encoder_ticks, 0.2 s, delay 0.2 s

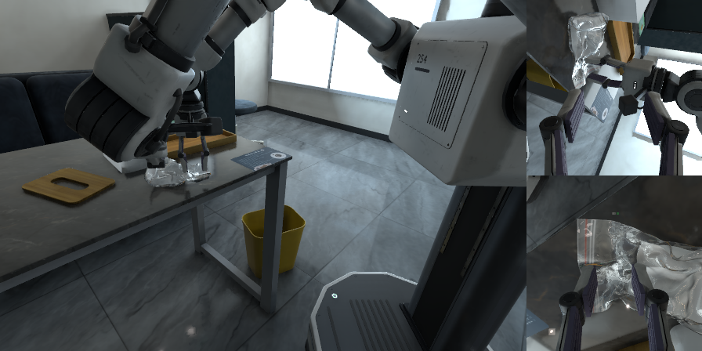R joints 123 -19 77 14 -45 -99, 629 -95 797, -1 0 -100, 96 26 -1, 35. L joints 126 4 88 78 -65 -48, 647 80 926, 15 -89 -42, 7 -42 91, 60. Torso joints 540. Camera 479 547 1096, -3 -89 -45, -100 2 4
3442,1835,2924,2208,1535,917,35,3481,2088,3045,2932,1310,1504,60,540

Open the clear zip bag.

3403,1838,2917,2199,1569,926,32,3481,2088,3045,2932,1310,1504,60,540
